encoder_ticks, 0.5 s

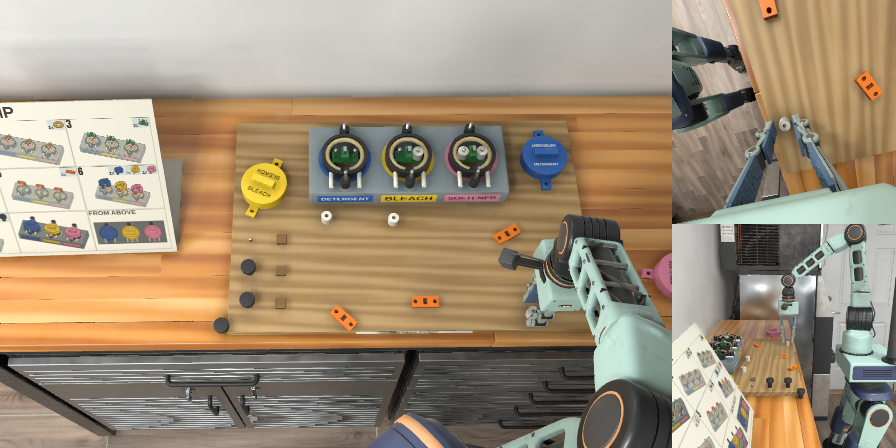R joints 102 15 81 128 -20 51 -99, 327 -161 57, 0 0 -100, 100 0 0, 30. Torso joints 441. Base. Camera -56 188 1239, 42 -1 -91, -1 -100 1
3207,2220,2965,3509,1825,2627,925,30,441,0,0,2048

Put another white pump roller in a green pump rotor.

3183,2230,2943,3516,1811,2614,938,30,441,0,0,2048
